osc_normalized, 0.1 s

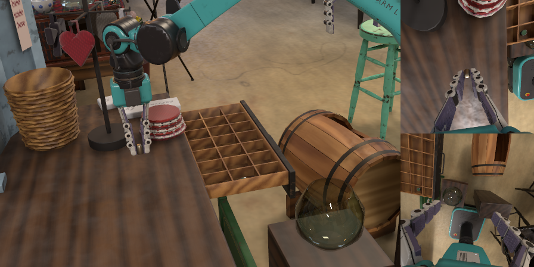R 600 120 883, 0 0 -100, 0 -100 0, 116. L 456 705 735, 0 1 -100, 0 -100 -1, 16. Camera -592 728 1285, 88 -14 -46, -20 -98 -9

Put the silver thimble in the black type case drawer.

[0.000, 0.000, 0.000, 0.000, 0.000, 0.000, -1.00, 0.065, -0.136, -0.001, 0.000, 0.000, 0.000, 0.99]
